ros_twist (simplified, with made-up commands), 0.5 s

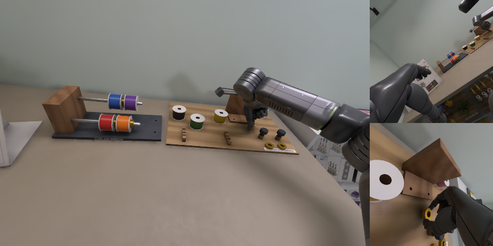R 576 -524 834, -30 -22 -93, 59 -81 0, 14, tips 15 25 124, 16 64 126, 7 44 70, -10 40 62, -21 39 55. L 200 329 1067, 45 -21 -87, -79 37 -50, 96, tips 15 12 123, 21 -106 124, 4 -106 125, -13 -107 122, -28 -104 102. Base. Head -24 20. Camera 239 -38 1173, 71 -38 -59, -39 -91 13

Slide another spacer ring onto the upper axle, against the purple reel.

right_twist: {linear: {x: 0.048, y: 0.118, z: 0.066}, angular: {x: 0.28, y: -0.15, z: 0.06}}
right_gripper: {position: 0.000}
right_thumb: {thumb_x: -0.001, thumb_y: -0.009, thumb_z: 0.003}
right_index: {index_x: -0.002, index_y: 0.008, index_z: 0.004}
right_middle: {middle_x: 0.000, middle_y: 0.000, middle_z: -0.005}
right_ring: {ring_x: 0.000, ring_y: 0.004, ring_z: -0.002}
right_little: {little_x: 0.000, little_y: 0.000, little_z: 0.000}
left_twist: {linear: {x: 0.000, y: 0.001, z: 0.000}, angular: {x: 0.00, y: 0.00, z: 0.00}}
left_gripper: {position: 0.096}
left_thumb: {thumb_x: 0.000, thumb_y: 0.000, thumb_z: 0.000}
left_index: {index_x: 0.000, index_y: 0.000, index_z: 0.000}
left_middle: {middle_x: 0.000, middle_y: 0.000, middle_z: 0.000}
left_ring: {ring_x: 0.000, ring_y: 0.000, ring_z: 0.000}
left_little: {little_x: 0.000, little_y: 0.000, little_z: 0.000}
cmd_vel: {linear: {x: 0.000, y: 0.000}, angular: {z: 0.000}}
head: {pan: 0.00, tilt: 0.00}
